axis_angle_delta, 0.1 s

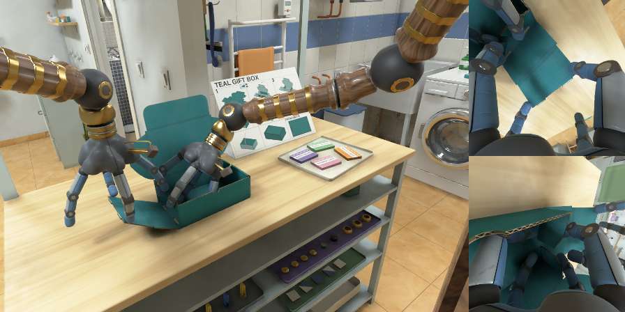R 612 81 901, 0 72 -69, 71 49 50, 68, tips 0 -44 178, 44 0 179, 0 44 179, -44 0 179. L 616 221 952, 0 -1 -100, -100 -1 0, 114, tips 0 68 179, 116 0 177, 0 -65 179, -115 0 177. Base. Camera -68 329 1377, 75 -49 -44, -57 -82 -4

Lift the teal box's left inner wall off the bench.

right position: 0.0 0.0 -0.4; rotation: 0.00 -0.99 0.17 0.3; gripper: 7.6; thumb: 0.0 -0.8 0.3; index: -0.1 -0.1 0.0; middle: -0.1 -0.1 0.0; ring: -0.1 -0.1 0.1
left position: 0.0 0.0 0.0; rotation: 0.32 0.54 -0.78 0.4; gripper: 9.9; thumb: 0.0 0.1 0.0; index: 1.8 0.0 -1.0; middle: 0.0 0.2 -0.1; ring: -1.7 0.0 -1.0
base: 0.0 0.0 0.0
